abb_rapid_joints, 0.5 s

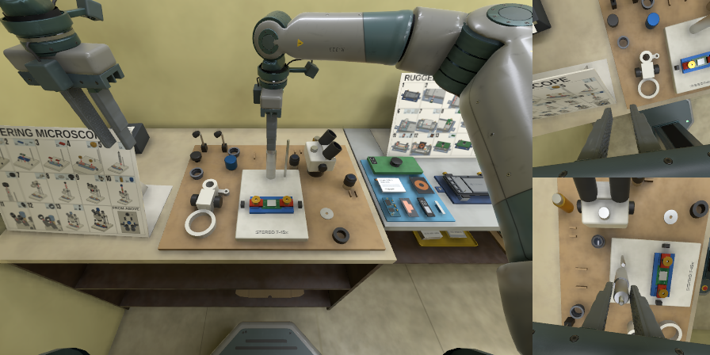R joints 105 16 -97 90 -76 87 168, 612 -14 184, 0 0 -100, -100 9 0, 31. L joints 117 57 -89 120 115 -103 -120, 467 297 300, 0 0 -100, -11 -99 0, 32. Torso joints 617. Base. Head 0 48. Camera 134 2 561, 67 0 -74, 0 -100 0
T_ROB_R: MoveAbsJ [104.7,16.1,-97.2,90.3,-76.2,86.9,167.8], vmax, fine, tool0;
T_ROB_R: g_MoveTo 31.3;
T_ROB_L: MoveAbsJ [117.5,57.0,-89.3,119.9,115.0,-102.5,-120.4], vmax, fine, tool0;
T_ROB_L: g_MoveTo 32.4;
Set_torso [617.2];
Set_base [0.0,0.0,0.0];
Set_head [0.0,47.8];

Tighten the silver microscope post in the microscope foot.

T_ROB_R: MoveAbsJ [101.5,16.4,-92.6,90.2,-78.9,90.5,108.0], vmax, fine, tool0;
Set_base [0.1,-0.1,0.0];
Set_head [-0.1,47.8];
